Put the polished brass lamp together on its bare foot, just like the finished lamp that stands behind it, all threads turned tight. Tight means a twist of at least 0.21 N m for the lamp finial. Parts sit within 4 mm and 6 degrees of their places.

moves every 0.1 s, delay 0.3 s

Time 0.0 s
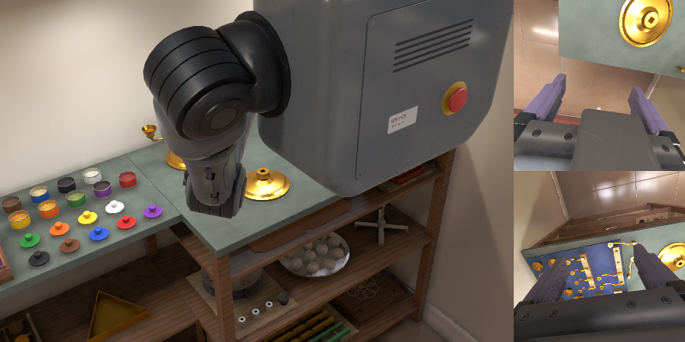C534 R588659560500600500417500444094e642558521 L487673527500600500583500556094e476646443

hold
L492502494
L479504486500499500500
L465507477500497500500e489513476
L455509471500495500500e496517468
L451511467500492500500e504517466
L450511465500490500500e503514469
L449510466500489500500e497510472
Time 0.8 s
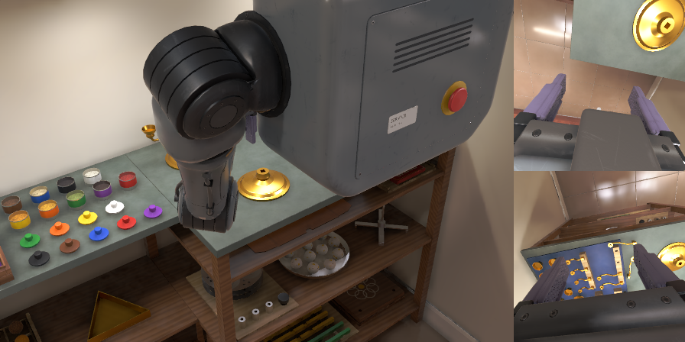C534 R588659560500600500417500444094e642558521 L476675520500600500581500558094e473649437

L449510466499489501500e492508475
L449510466499489501500e490506476
L450510466500489500500e490505478
L450510467500489500500e491504481
L450511467500489500500
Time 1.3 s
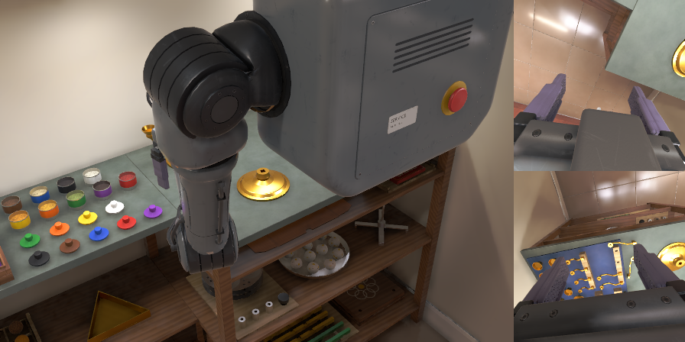C534 R588659560500600500417500444094e642558521 L448681501500600500568500573094e472656420

L449510467500489501500
L449510466499488501500
L450510466499489500500
L450510466500490500500
L451510468500491501500e492498499
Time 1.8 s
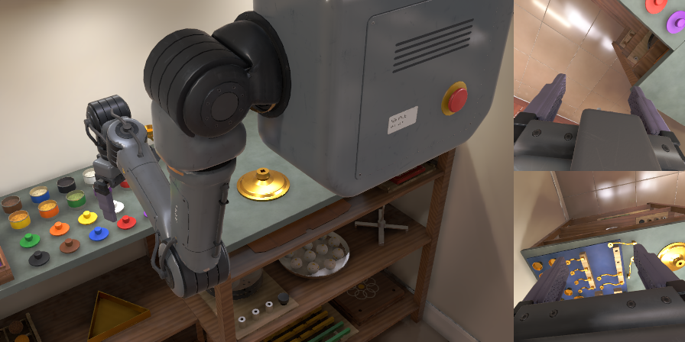C534 R588659560500600500417500444094e642558521 L420686482500600500551500586094e468658410

L453509469500493501500e492498503
L462507475e492498505
L474505482500499500500e493498504
L486503491e495498501
L495501497e497500500
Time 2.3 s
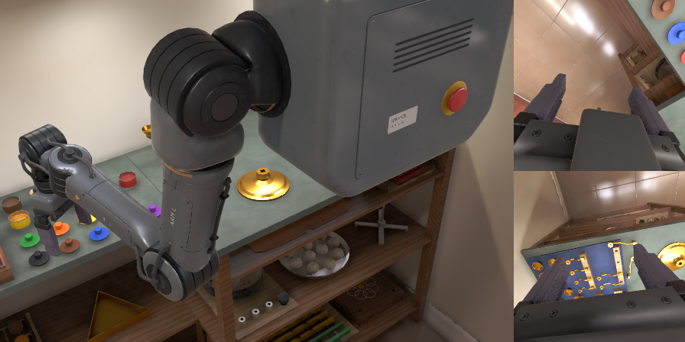C534 R588659560500600500417500444094e642558521 L394692464500600500536500593094e463658409

L499500500e499500499
L500500500e500500499
hold
hold
hold
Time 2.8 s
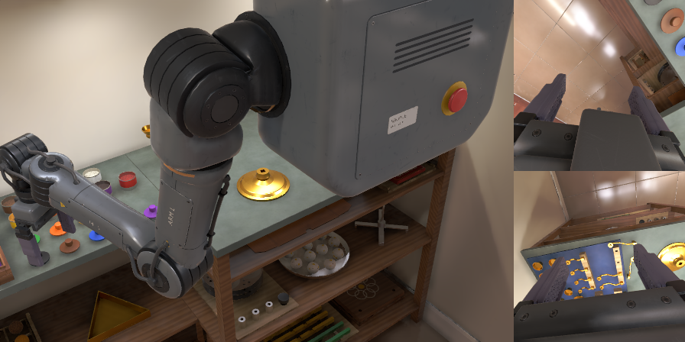C534 R588659560500600500417500444094e642558521 L388693461500600501536499593094e461657410

hold
R501501500500499500500
R501503500500498501500
R502504499499496502500
R503506498499494502500e506510496
R502509499499493502500e508515496
R501511498499491503500e507515496
R500513496499489504500e507516495
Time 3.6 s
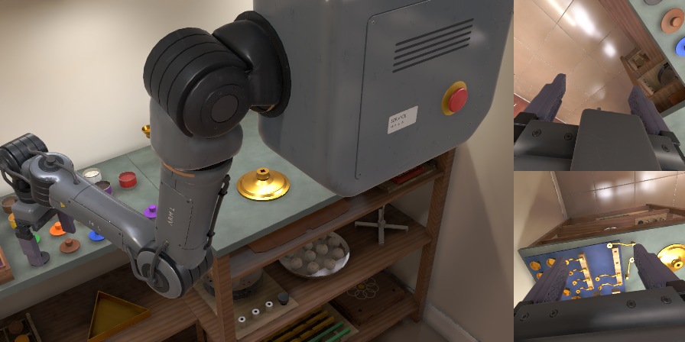C534 R589660560499600499419499441094e643559520 L388693461500600500536500593094e461657410

R498515495499487505500e505519496
R495518494498484505500e506523497
R491520494498482506500e503524500
R487521492499480507500e501527500 Le500499500
R483522491500478507500
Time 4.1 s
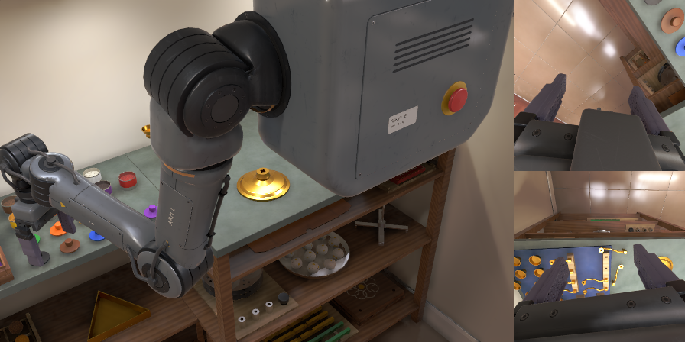C534 R589667558492600496432492427094e646568518 L388693461500600500536500593094e461657410

R475523491500474509500
R471524489500473509500e491532506
R467522489501471509500e487528509
R463520491503468509500e483525512
R460518490504466509500e479525514
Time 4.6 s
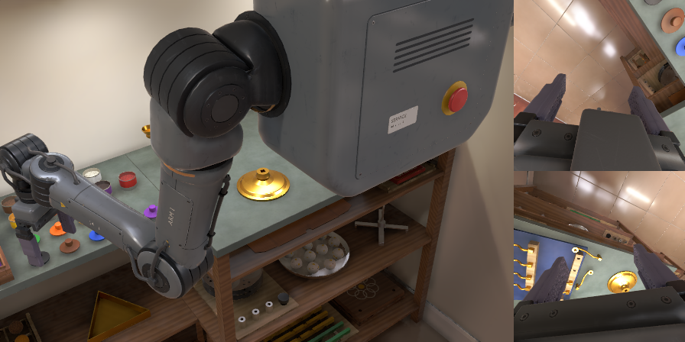C534 R581678554482598489468484407094e646583518 L388693461500600500536500593094e461657410

R457516490505465509500e475523516
R457513490505464509500e472518518
R457510492506463508500e469514519
R459508493508462507500e467510520
R461505495509461507500e466505520
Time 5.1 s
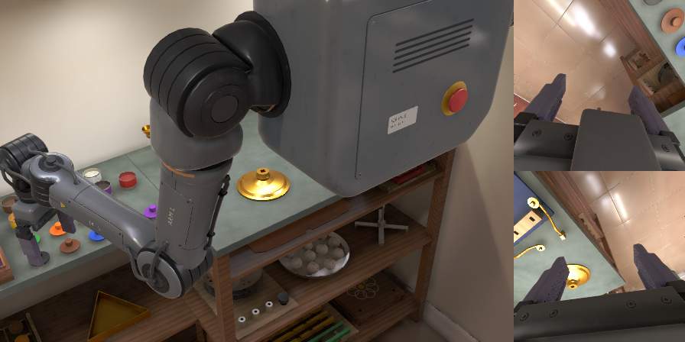C534 R560689548475595480531488406094e635598525 L388693461500600500536500593094e461657410

R464503498509462506500e465501519
R467500500510463504500e464496519
R471499503510463503500e464492518
R476497506510465502500e466489516
R480496509510467501500e468486514
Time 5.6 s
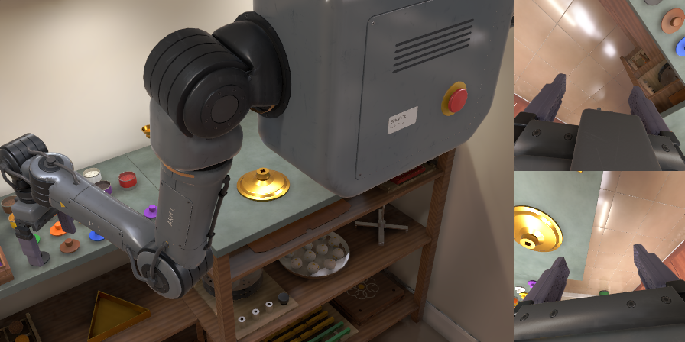C534 R538693545478595476586507450094e617602536 L388693461500600500536500593094e461657410

R483495511510469500500e470485512
R486493513510471499500e473484510
R489492514509474498500e476483508
R492492514508477497500e477482507
R493493514507480497500e481485505
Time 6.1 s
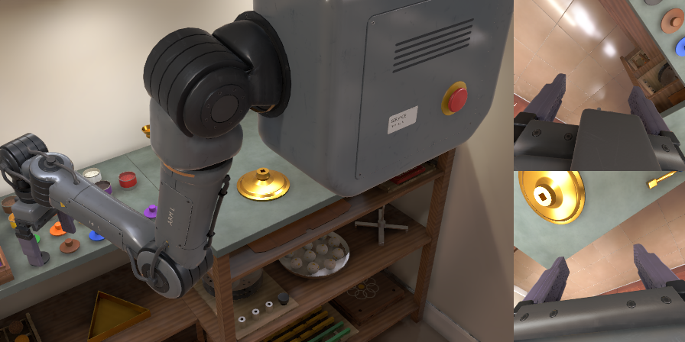C534 R525692549489598484598513516094e598596545 L388693461500600500536500593094e461657410

R495493513506484498500e484487504
R497494511505487498500e489490502
R497494509504490498500e489490502
R498496506503493498500e494492501
hold
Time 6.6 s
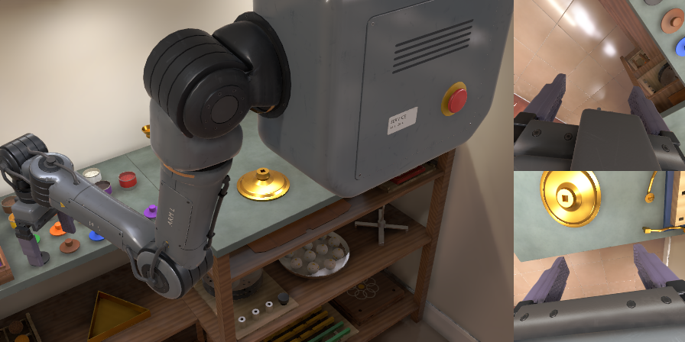C534 R520688557498600496583504556094e587587548 L388693461500600500536500593094e461657410

hold
hold
B501499500
B507495500
R500500501 B516489500
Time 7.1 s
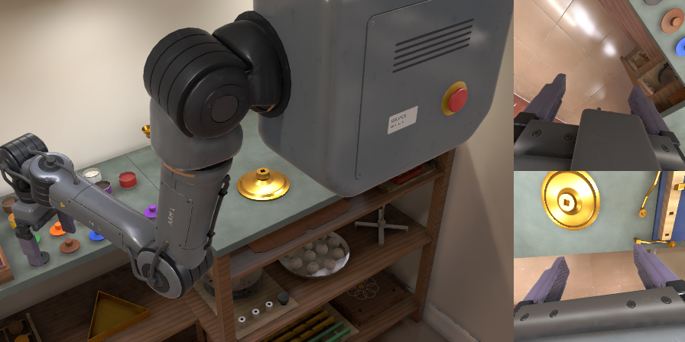C534 R520686559501600500576499565094e584584549 L388693461500600500536500593094e461657410

B526482500
B534476500
B541470500
B547466500
B551464500
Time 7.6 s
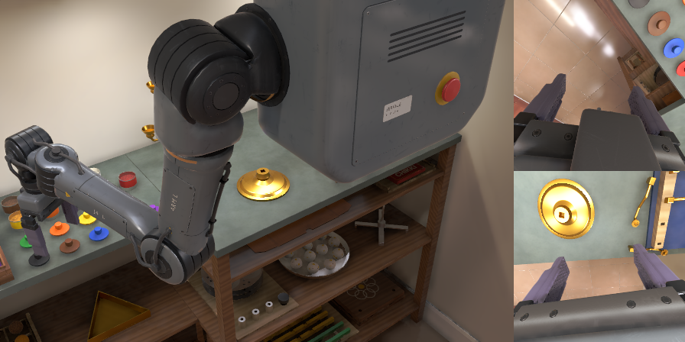C534 R520686569501600500576499565094e584585557 L388693471500600500536500593094e461657418

B552463500
B552463500
B549465499
B545469499
B539473500
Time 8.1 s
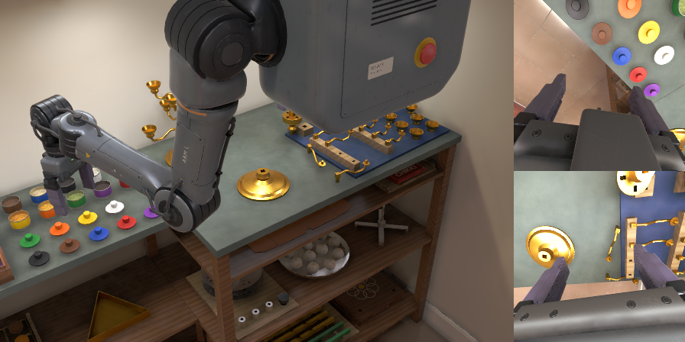C534 R521686603501600500576499565094e585585588 L389693504500600500536499593094e462657450

B531478500
B522484500
B512491500
hold
hold
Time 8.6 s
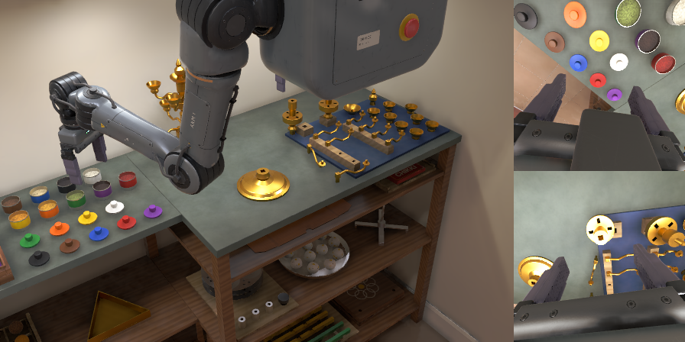C534 R522686630501600500576499564094e586585617 L390693531500600501536499593094e462657478

hold
hold
hold
hold
R499513499500500500460
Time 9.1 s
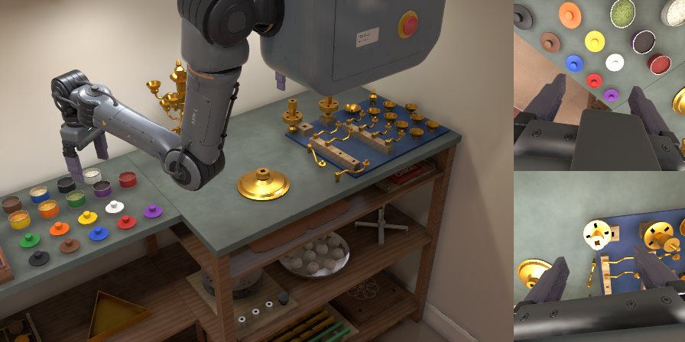C534 R522686631501600500576499565094e586585621 L390693533500600500536500593094e462657482

R498524499499499501460
R498526498499499501460
R498520499
R499511500500500500460
R500503500500500500471
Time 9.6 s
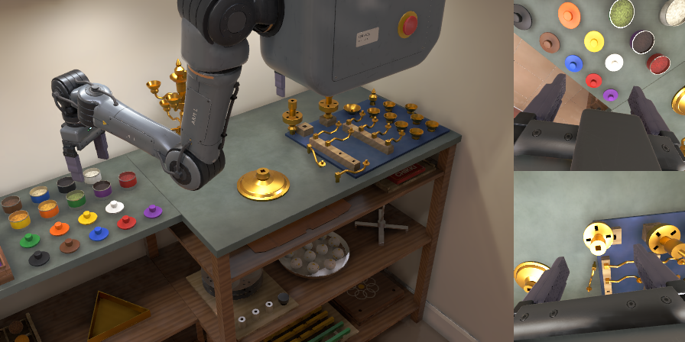C534 R521693631500600499576500565094e585587620 L390693533500600500536500593094e462657482

hold
R500500500
hold
hold
hold
R500509500501500500500
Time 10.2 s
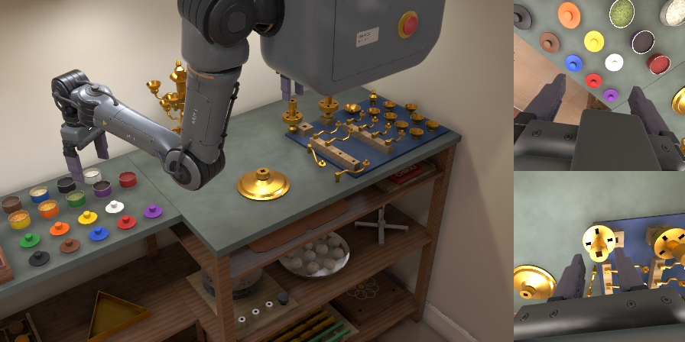C534 R521697631500600499576500565044e583590620 L390693533500600500536500593094e462657482

R500518500
R500519500
R500514500
R500508500
hold
hold
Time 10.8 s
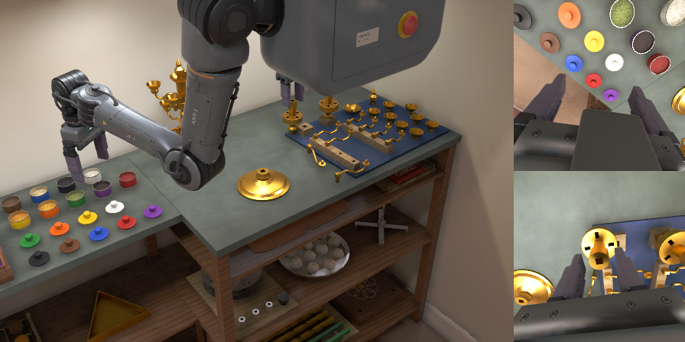C534 R521702631500600500576500565044e582594619 L390693533500600500536500593094e462657482

R500500500500500500460
R501500500500500500460
R500500500500500500460
hold
R500500500500500500472
hold
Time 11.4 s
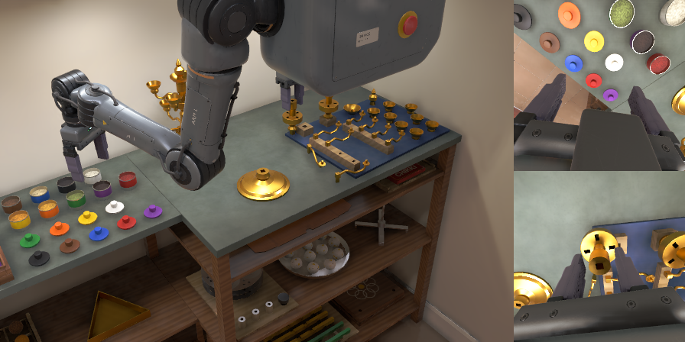C534 R521705631500600500576500565043e581595619 L390693533500600500536500593094e462657482

hold
hold
R499490496
R497480488500498500500
R490475474500490501500
R486474459500481500500
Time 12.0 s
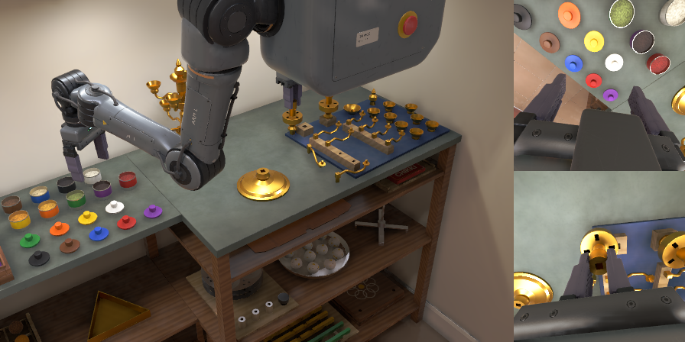C534 R521704631500600500576500565024e581595619 L390693533500600500536500593094e462657482

R484477448500472500500e487487502
R483481446500466500500e481489501
R485485446500464500500e476493499
R484486445499464500500e470495497
R484487444499464500500e467494496
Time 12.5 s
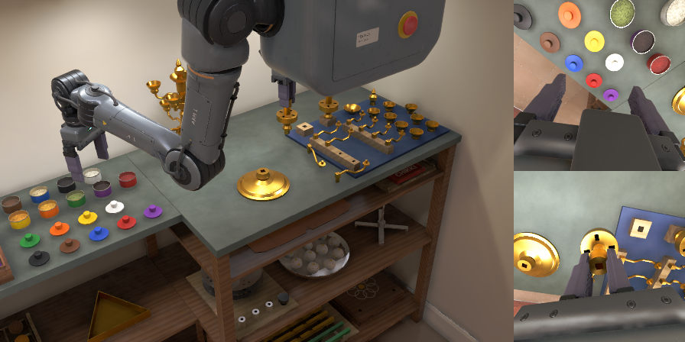C534 R515693610500600501550499587024e580589620 L390693533500600500536500593094e462657482

R484489445500465500500e463497493
R485492448500471500500e461500490
R486496453499480500500e464504488
R490502466499490500500e474506490
R494505479e483506492
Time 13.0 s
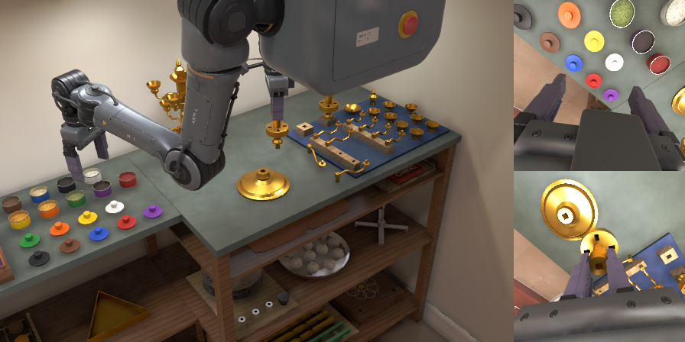C534 R506687580500600501484499599024e563587618 L390693533500600500536500593094e462657482

R498504492500500500500e493505496
R499499498e498500499
Re500499500
hold
R499498500
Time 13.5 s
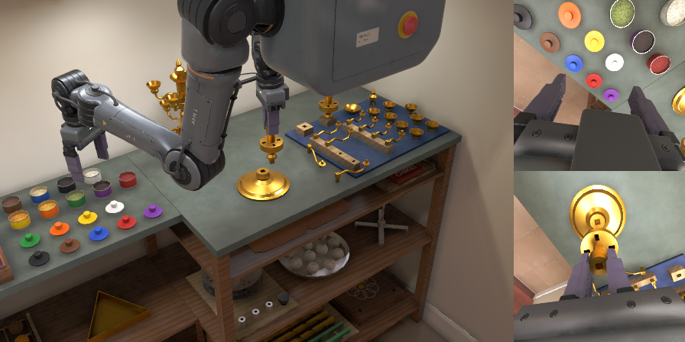C534 R502689566500600500471500596024e550590613 L390693533500600500536500593094e462657482

R495501499
R490504498500499500500
R488505497
R488505497500499500500
R491504498
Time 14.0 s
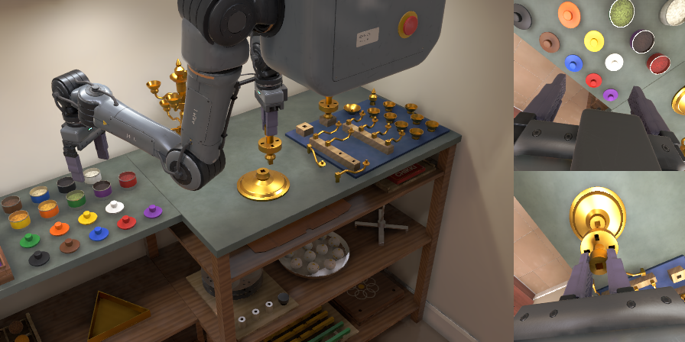C534 R501690566500600500471500596024e549591613 L390693533500600500536500593094e462657482

R494503499
R497501499
hold
hold
hold
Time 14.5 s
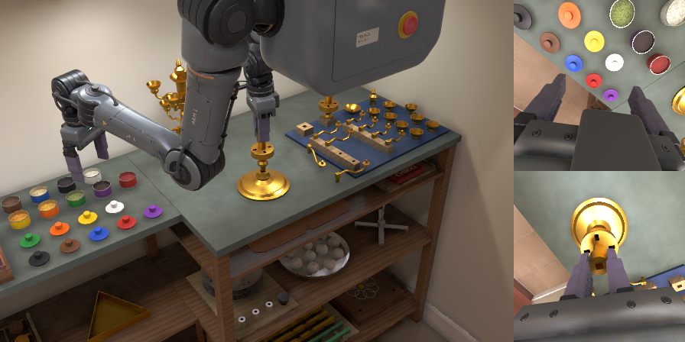C534 R496694565500600500470500595024e544593610 L390693533500600500536500593094e462657482

R500498501
R500499501
R500500500
R500500500
R499501500
R499502501
R500502500
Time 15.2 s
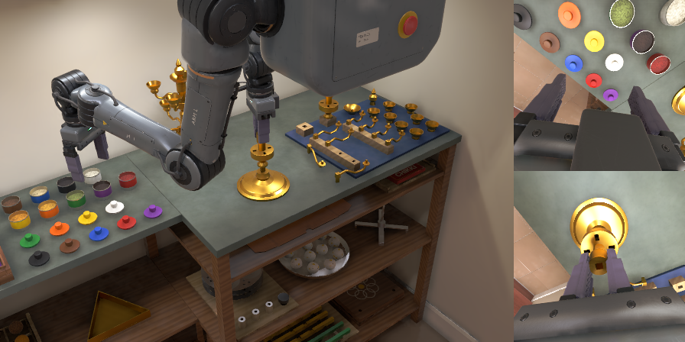C534 R496695565500600500470500595024e544594610 L390693533500600500536500593094e462657482

R500501500
R499502501
R499502501
R500502500
R500502500
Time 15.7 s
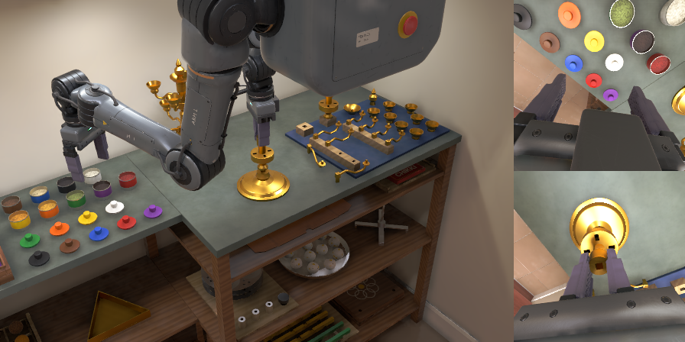C534 R496697565500600500470500595024e544595609 L390693533500600500536500593094e462657482

R500502500
R500502500
hold
R500500501
hold
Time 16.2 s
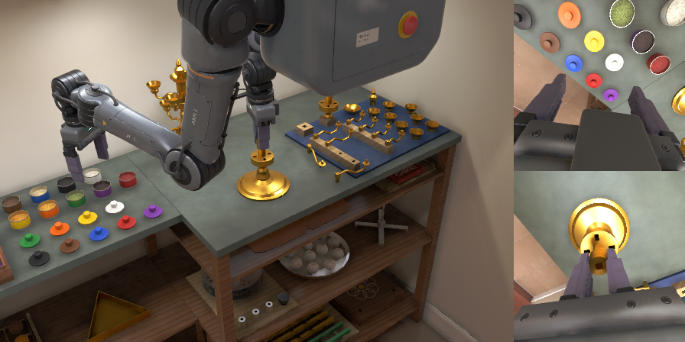C534 R496699565500600500470500595024e544597609 L390693533500600500536500593094e462657482

hold
R500497500
hold
hold
hold
R499500500500500500513
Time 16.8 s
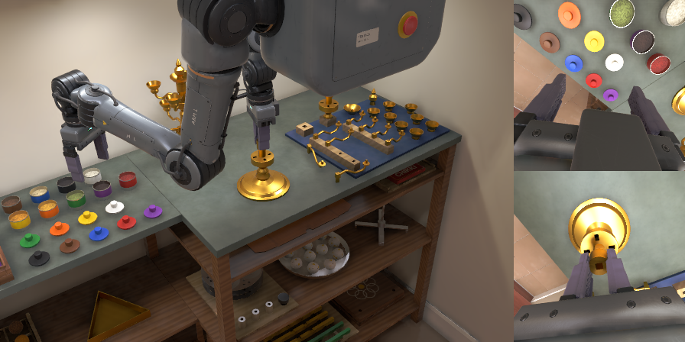C534 R496699565500600500470500595024e544597609 L390693533500600500536500593094e462657482

hold
hold
hold
hold
hold
R501497500
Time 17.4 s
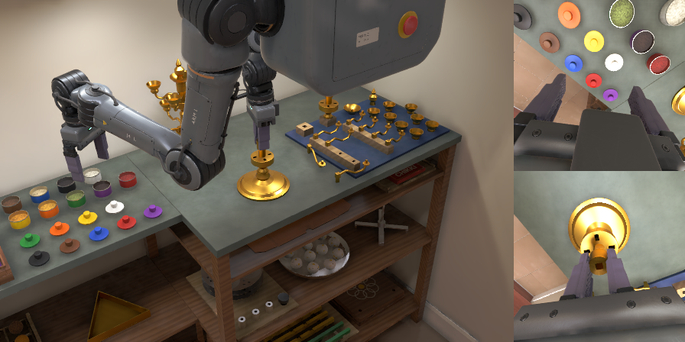C534 R496699565500600500470500595025e544597609 L390693533500600500536500593094e462657482

R501489500
R504484500
R514486500
R528494501500499500490
R543506502500497500500
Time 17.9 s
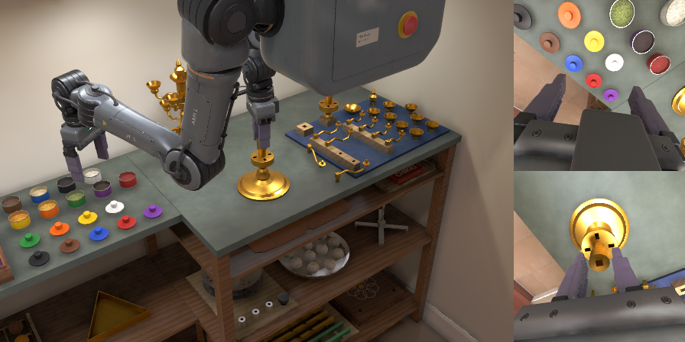C534 R496696565500600500470500595037e544596609 L390693533500600500536500593094e462657482

R553516501500495500500
R557521501499494501500
R556523501499494501500
R555524501500494501500
R552525501500495501500
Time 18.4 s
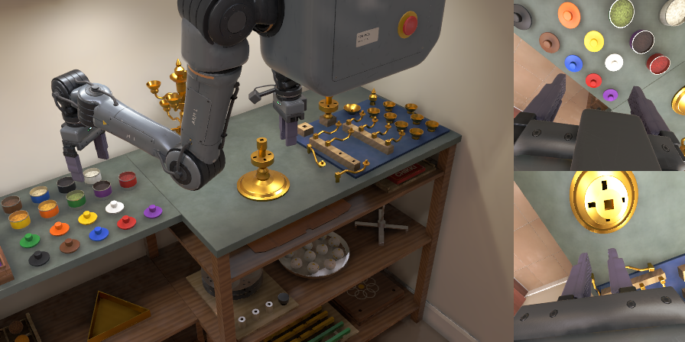C534 R517698565499600500465500594027e557595615 L390693533500600500536499593094e462657482

R549526501499496501500e559516495
R541526501500497500500e559520491
R527523501500498500500e541517489
R513516500
R504507501
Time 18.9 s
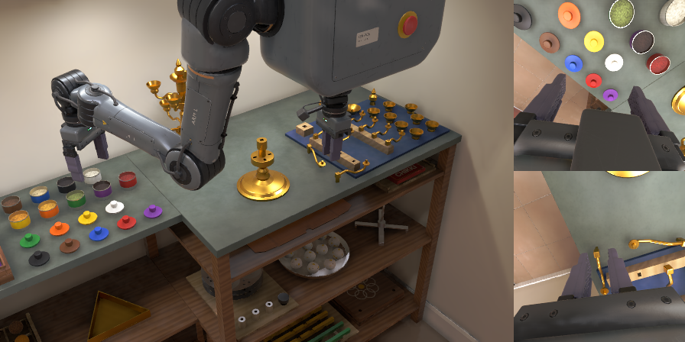C534 R545712566498600499456500590027e587603617 L390693533500600500536499593094e462657482

hold
hold
R499507501
R499514502500501499500
R499518501
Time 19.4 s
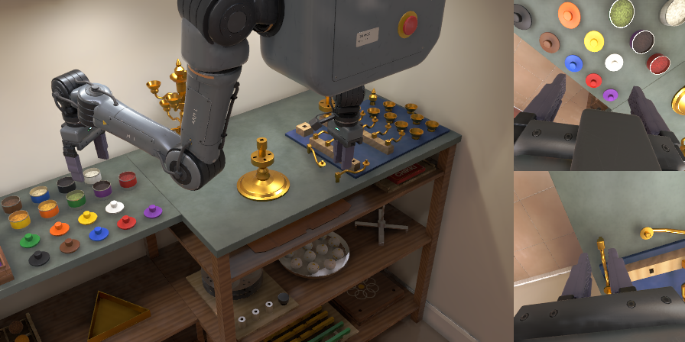C534 R551718566498600499455500589027e598607613 L390693533500600500536499593094e462657482

R499519502500501499500
R500516502
R500511500
hold
R500501500
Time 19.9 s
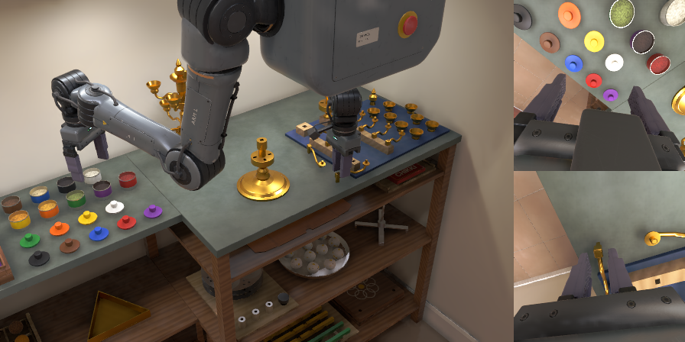C534 R551726567500600499456501590027e596611612 L390693533500600500536500593094e462657482

hold
R500500500500501500473
hold
hold
hold
hold
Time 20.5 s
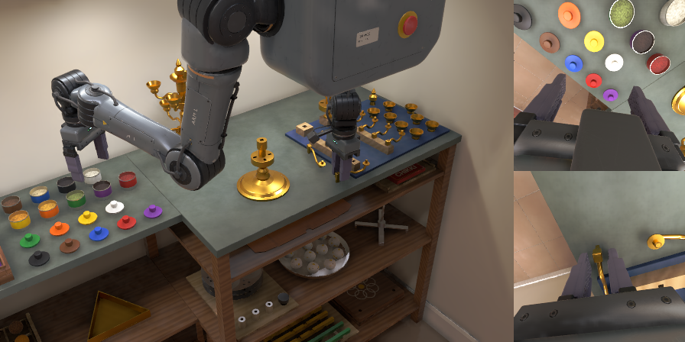C534 R551728567499600499457501590027e595613612 L390693533500600500536500593094e462657482

hold
hold
hold
hold
hold
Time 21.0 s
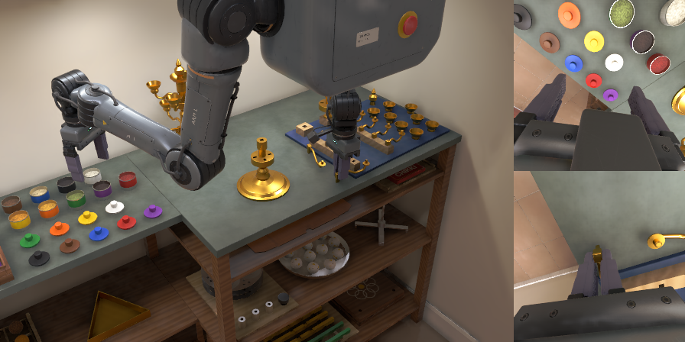C534 R551728567499600499457501590011e595613612 L390693533500600500536500593094e462657482

R498487500
R494474501
R483467503501501500500
R470465504500503499500
R458467505500504499500
R451471506501505499500
R448475506501506500500e451490502
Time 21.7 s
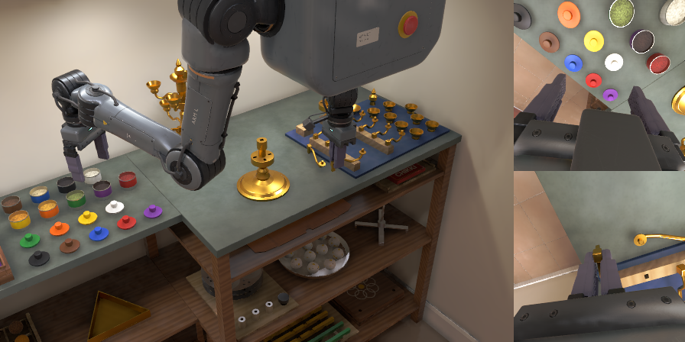C534 R545717567499600499458500591011e594609613 L390693533500600500536499593094e462657482

R447478506500506500500
R448483505500504500500
R453488502500503500500
R464495500500502500500
R477501499
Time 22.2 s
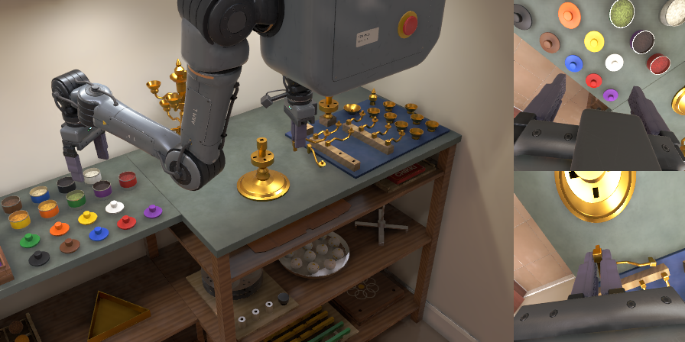C534 R518702571500600500468500595011e571604616 L390693533500600500536500593094e462657482

R489502499
R496501499
hold
hold
hold
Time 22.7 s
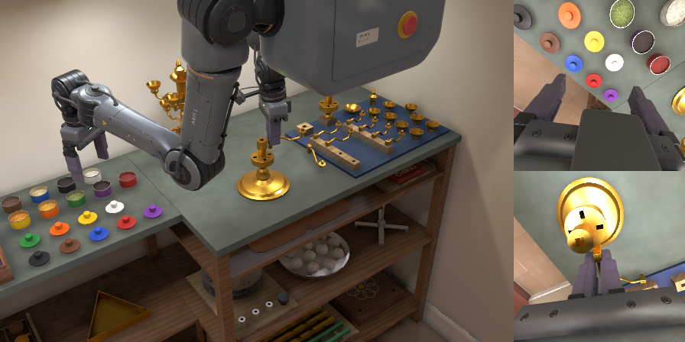C534 R504701571500600500470500595011e557603613 L390693533500600500536500593094e462657482

R500500499
R500500497
R500501495
R499501495501500500500
R499500496
R499500496
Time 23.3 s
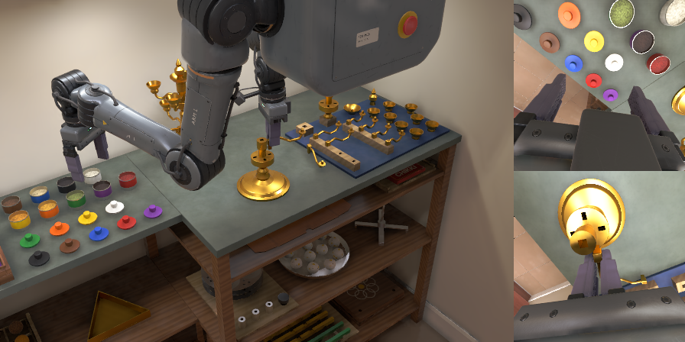C534 R504701570500600500470500595011e557603612 L390693533500600500536500593094e462657482

R500502496
R500503497
R499503498
R499502500
R500502500
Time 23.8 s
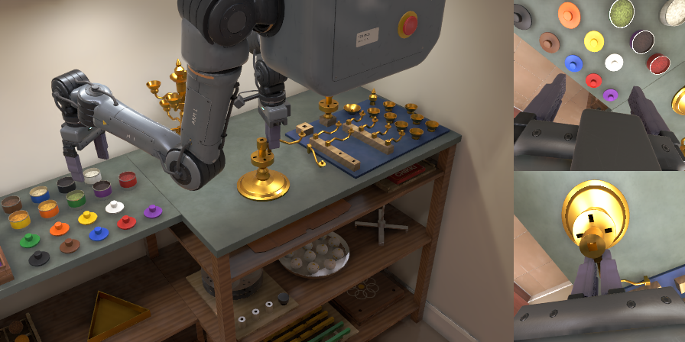C534 R503702567500600500470499595011e555604611 L390693533500600500536500593094e462657482

R501503500
R500504500
R500505500
R500505500
R500505500
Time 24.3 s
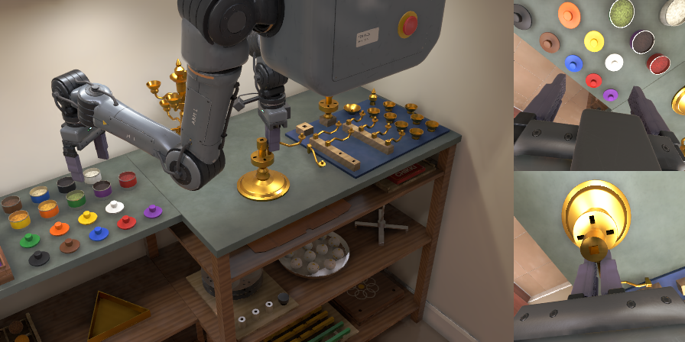C534 R503703567500600501470499595011e555605611 L390693533500600500536500593094e462657482

R500505500
R500505500
hold
hold
hold
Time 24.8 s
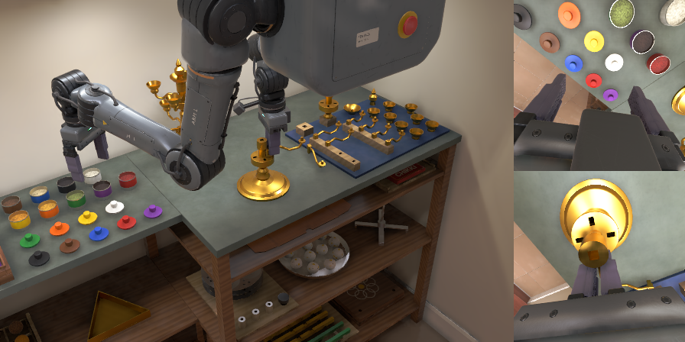C534 R503706567500600500470499595011e555607610 L390693533500600500536500593094e462657482

R500500500500500500510
hold
hold
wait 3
R500495500
R500487500
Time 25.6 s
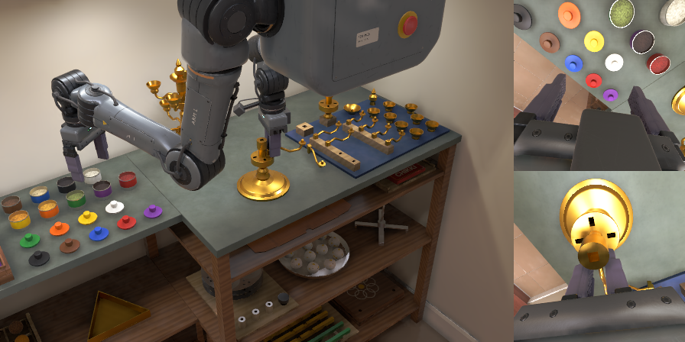C534 R503707567500600500470499595021e555607610 L390693533500600500536500593094e462657482

R504483506500502500500
R512485515501506500500
R521492524502518500500
R528502532503536502500
R531509535503548503500
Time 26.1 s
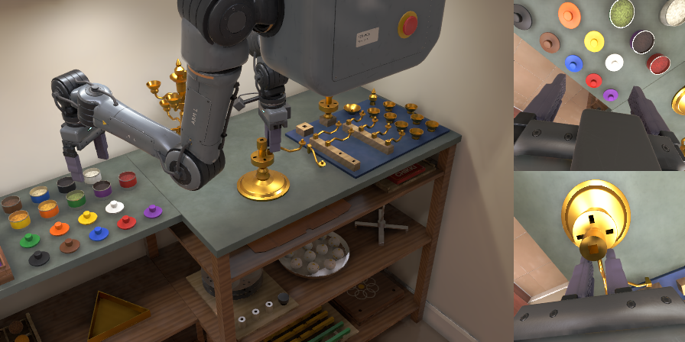C534 R504702568500600501471499596021e556605611 L390693533500600500536500593094e462657482

R532512535503552504500
R530515535504553505500e546504502
R529518535504553506500
R526522532503549507500
R523528528502541506500
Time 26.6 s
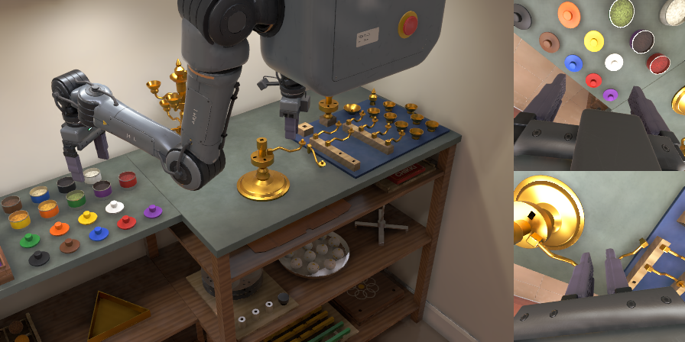C534 R519703585498600506538495592021e578605616 L390693533500600500536499593094e462657482

R516529521502528505500
R508525512501513503500
R503517505500504501500
R501508501
hold
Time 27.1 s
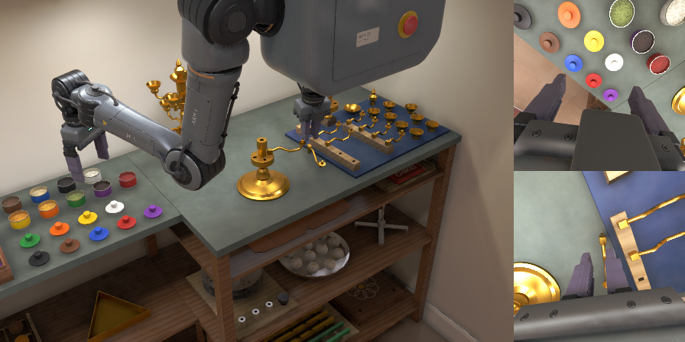C534 R532717601496599514594499535021e596610613 L390693533500600500536499593094e462657482

hold
hold
R499507500
R498515501
R499516501
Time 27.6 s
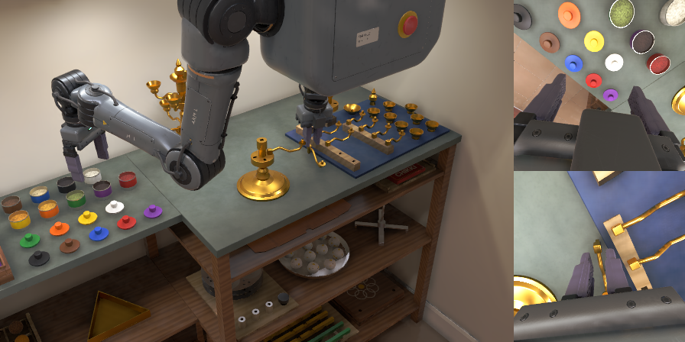C534 R533721602495599514595500531021e597612612 L390693533500600500536500593094e462657482

R499512502
R500506501
hold
R500500500
R500500500501500500479
